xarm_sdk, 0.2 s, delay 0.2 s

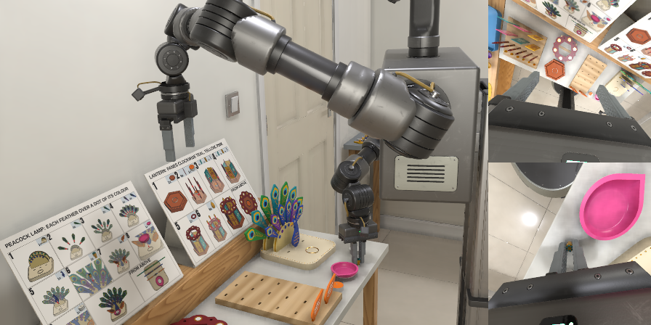R 211 -321 764, 0 0 -100, 87 50 0, 13. L 584 113 1245, 0 0 -100, 0 -100 0, 110. Base. Camera 100 1225 1571, 27 -92 -29, -96 -27 -6
right.set_servo_cartesian([210.5, -321.4, 763.5, -180.0, 0.1, 120.1])
right.set_gripper_position(97)
left.set_servo_cartesian([584.1, 112.9, 1244.9, -180.0, 0.0, 0.0])
left.set_gripper_position(850)
base.move(0.0, 0.0, 0.0)

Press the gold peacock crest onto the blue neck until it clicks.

right.set_servo_cartesian([212.9, -321.1, 780.4, -180.0, 0.0, 118.3])
right.set_gripper_position(0)
left.set_servo_cartesian([584.2, 113.0, 1244.8, -180.0, 0.0, 0.0])
